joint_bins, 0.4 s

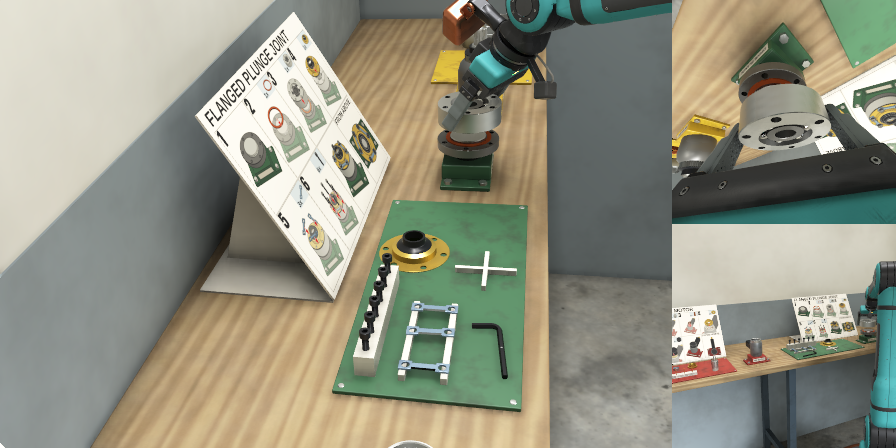R joints 43 3 104 5 41 -10, 606 -490 921, 43 -32 -85, 60 80 0, 99. Camera 655 687 1427, 13 -85 -51, -99 -11 -8

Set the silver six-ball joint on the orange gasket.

129 130 129 127 126 129 206
